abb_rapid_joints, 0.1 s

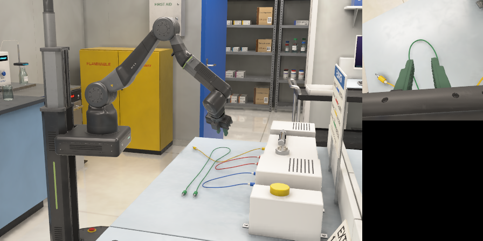R joints 9 54 75 51 59 80, 625 23 110, 17 65 -74, 89 -43 -17, 28. Torso joints 481. Base. Camera 637 -1873 598, -10 97 -22, 99 11 1
MoveAbsJ [8.7,53.5,74.5,51.2,59.1,80.1], vmax, fine, tool0;
g_MoveTo 28.3;
Set_torso [481.4];
Set_base [0.0,0.0,0.0];

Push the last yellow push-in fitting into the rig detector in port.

MoveAbsJ [8.2,54.0,75.0,49.0,63.1,73.0], vmax, fine, tool0;
Set_base [0.1,0.0,0.0];
